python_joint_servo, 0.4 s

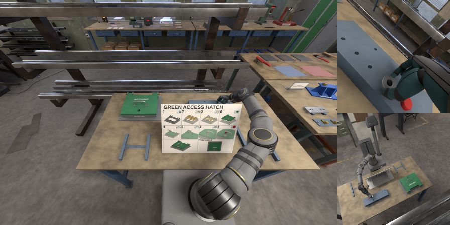R joints 58 77 71 51 -42 53 -27, 620 -222 72, -3 19 -98, 98 17 1, 17, tips 12 19 104, 13 59 105, 5 37 53. Torso joints 587. Base. Head 0 49. Camera 18 158 676, 66 0 -75, 0 -100 0
arm.servo_j([1.011, 1.353, 1.242, 0.886, -0.738, 0.931, -0.466])
arm.gripper.move(0.017)
arm.move_thumb(0.012, 0.019, 0.104)
arm.move_index(0.013, 0.059, 0.105)
arm.move_middle(0.005, 0.037, 0.053)
torso.move(0.587)
base.move(0.000, 0.000, 0.000)
head.move(0.000, 0.851)

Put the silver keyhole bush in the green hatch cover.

arm.servo_j([1.010, 1.349, 1.244, 0.884, -0.736, 0.936, -0.466])
arm.gripper.move(0.002)
arm.move_thumb(0.013, 0.035, 0.101)
arm.move_index(0.015, 0.043, 0.101)
arm.move_middle(0.005, 0.038, 0.053)
head.move(-0.002, 0.850)
